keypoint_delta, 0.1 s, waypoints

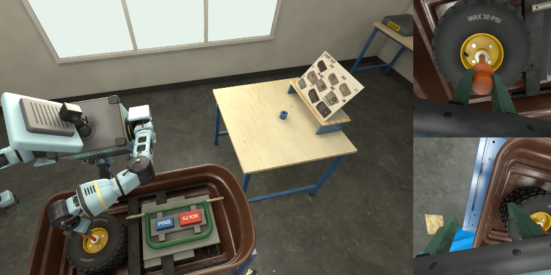R -776 903 338, 0 100 0, 77 0 63, 80. L -509 988 298, 0 100 0, 98 0 -21, 28. Base. Camera 1227, 0 77 64, 100 0 0

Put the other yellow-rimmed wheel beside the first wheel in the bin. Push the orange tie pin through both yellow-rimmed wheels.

R500500500501500499499500501 L500529500473499506528499495 B500500500
